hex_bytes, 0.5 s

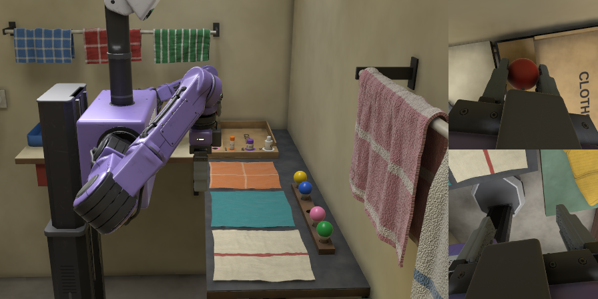R -49 464 1088, 0 100 0, 3 0 -100, 94. L -42 633 2232, 11 91 40, 96 0 -28, 43. Base. Camera 735, 0 34 94, 100 -1 0

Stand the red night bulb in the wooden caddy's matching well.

8008008008008008000007E880783B800800800931800800800
